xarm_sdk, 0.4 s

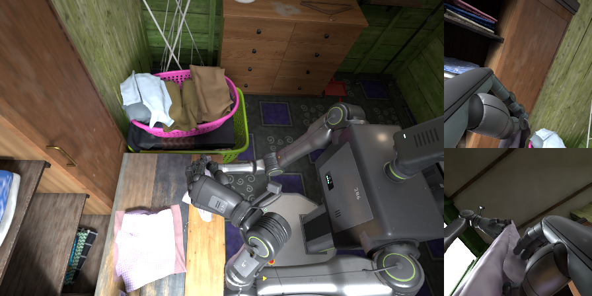R 618 -68 716, 31 86 40, -14 -38 92, 50, tips 18 22 148, 25 89 149, 5 89 149, -15 90 145, -33 93 130. L 619 -7 1043, 16 -87 -47, -95 -1 -30, 0, tips 16 -49 149, 26 -60 149, 4 -61 149, -15 -58 145, -33 -60 130. Camera 624 276 1616, -8 -49 -87, -100 2 8
right.set_servo_cartesian([618.4, -68.4, 716.1, 66.2, -0.1, 159.9])
right.set_gripper_position(372)
right.move_thumb(18.1, 21.6, 148.2)
right.move_index(25.0, 89.5, 149.0)
right.move_middle(5.1, 89.1, 149.4)
right.move_ring(-14.7, 89.9, 145.0)
right.move_little(-33.2, 93.0, 129.9)
left.set_servo_cartesian([618.7, -6.6, 1043.4, -146.9, -56.1, -117.8])
left.set_gripper_position(0)
left.move_thumb(15.6, -49.0, 148.6)
left.move_index(26.2, -59.5, 149.4)
left.move_middle(4.2, -60.9, 148.9)
left.move_ring(-15.3, -57.5, 145.0)
left.move_little(-33.0, -59.8, 130.4)

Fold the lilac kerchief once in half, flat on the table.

right.set_servo_cartesian([617.6, -67.3, 712.8, 66.2, 0.0, 159.9])
right.set_gripper_position(284)
right.move_thumb(18.1, 27.6, 148.1)
right.move_index(25.0, 84.5, 149.0)
right.move_middle(5.1, 82.2, 149.4)
right.move_ring(-14.7, 83.9, 145.0)
right.move_little(-33.2, 87.0, 129.9)
left.set_servo_cartesian([618.7, -6.8, 1043.5, -147.0, -56.0, -117.7])
left.move_thumb(18.9, -65.4, 143.3)
left.move_index(24.6, -51.2, 146.6)
left.move_middle(5.0, -57.6, 147.6)
left.move_ring(-15.3, -57.4, 145.0)
left.move_little(-32.9, -60.2, 130.3)
